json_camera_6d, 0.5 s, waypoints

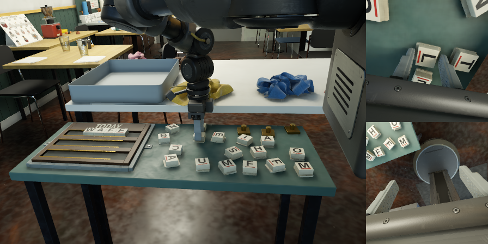R 379 -145 521, 5 91 42, 97 6 -24, 110. L 52 34 900, 5 91 42, 19 -42 89, 44. Base. Camera 437, -5 -91 -42
{"right": {"position": [0.379, -0.145, 0.521], "rotation": [0.246, -0.419, 0.874, 0.968, 0.062, -0.243], "gripper": 0.110}, "left": {"position": [0.052, 0.034, 0.900], "rotation": [-0.981, -0.034, 0.192, 0.188, -0.424, 0.886], "gripper": 0.044}, "base": [0.000, 0.000, 0.000]}

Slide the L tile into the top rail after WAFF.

{"right": {"position": [0.379, -0.145, 0.521], "rotation": [0.246, -0.419, 0.874, 0.968, 0.063, -0.243], "gripper": 0.110}, "left": {"position": [0.051, 0.036, 0.901], "rotation": [-0.981, -0.034, 0.193, 0.189, -0.425, 0.885], "gripper": 0.023}, "base": [0.000, 0.000, 0.000]}
